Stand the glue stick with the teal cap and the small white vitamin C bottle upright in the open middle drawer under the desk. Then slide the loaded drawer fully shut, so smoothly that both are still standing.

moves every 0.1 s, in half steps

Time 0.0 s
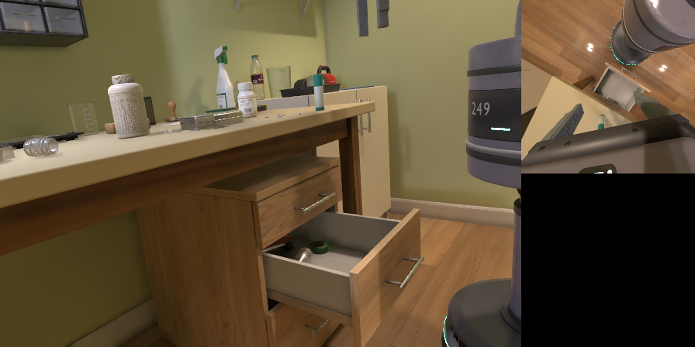C512 R577468490500600500509500400110e624363437

hold
R498500500500502500500
R496502501502504502494
R490504502503510504500
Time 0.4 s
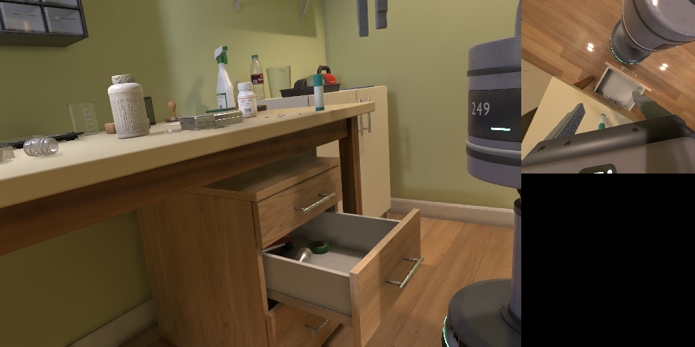C512 R576468490499600501506501400104e624363437

R485506505505518505492
R479508506506524507500
R475510507506528509493
R471512508506530511500
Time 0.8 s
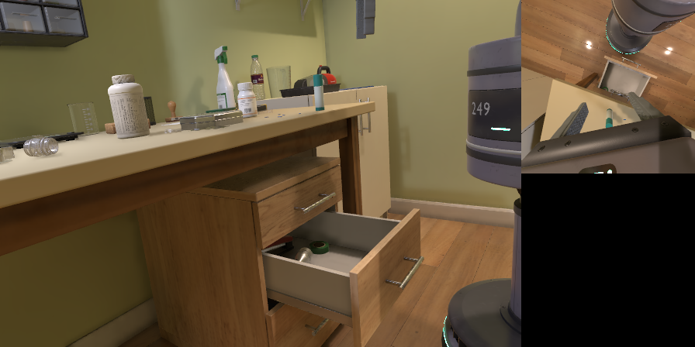C512 R571470492495600506487505401089e623363437

R467512509507532513492
R467512509507532513500
R467514509505530513493
R463516509505530513500
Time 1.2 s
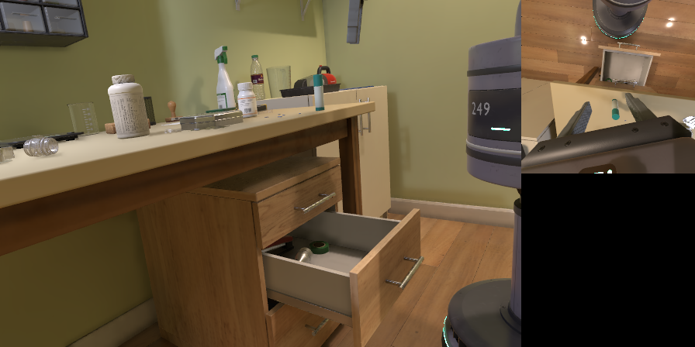C512 R564473494488599512463507407074e621364438

R461516510505532515492
R459520508503532516500
R455524509501530516495
R451528512501526516500
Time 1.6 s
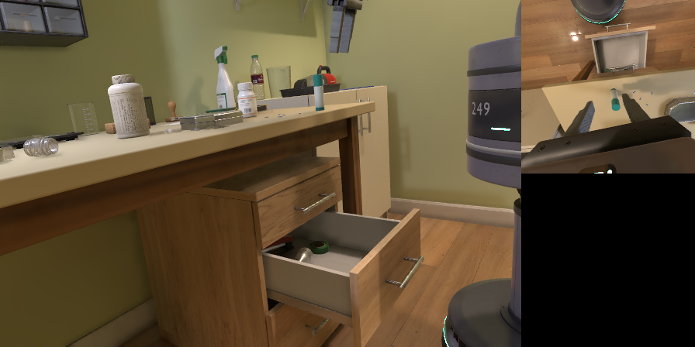C512 R556477495482597517444504417061e617365440

R449530512503520514500
R457526509502512510500
R471520506
R486510503
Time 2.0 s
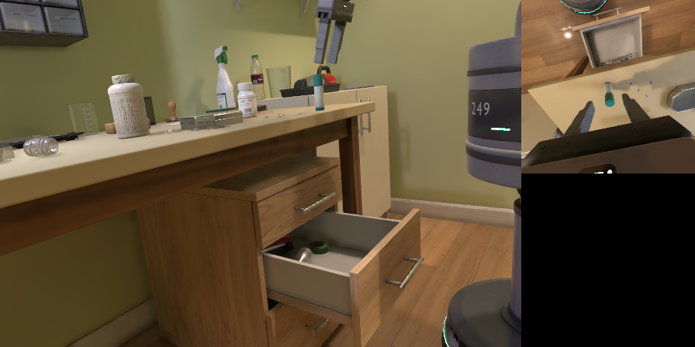C512 R547483497477595520435501424061e610368444

R494504501
hold
hold
hold
R498506502
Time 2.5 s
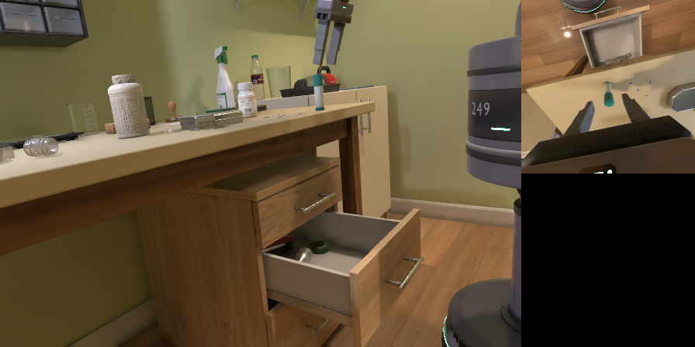C512 R546483498477595520436500423061e610369444

R495514503500500502497
R491528506
R489542508
R484554511500498500493
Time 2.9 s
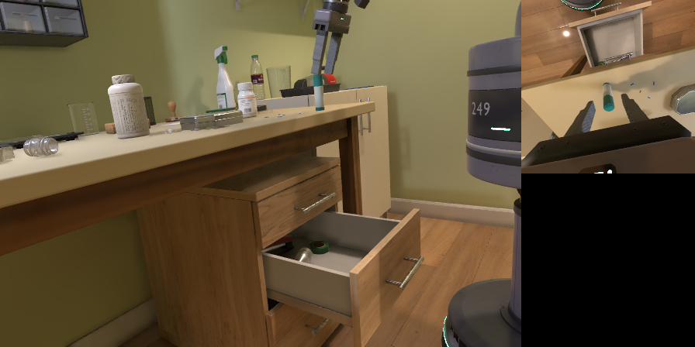C512 R544491499476595520436500423052e606371447

R482560514
R486558511500500500493
R489548508
R491532506500500502497
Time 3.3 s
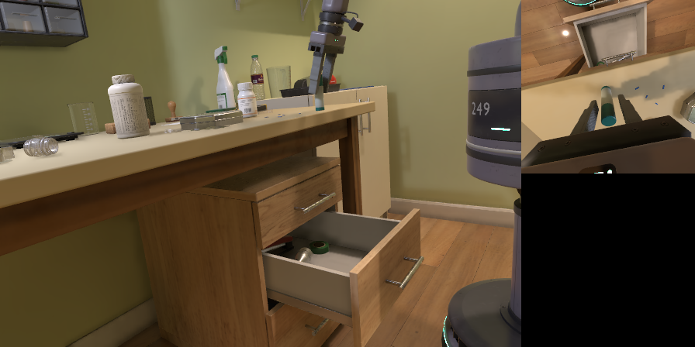C512 R541502501476595519436500423042e599378454

R495520505
hold
R500502500
hold
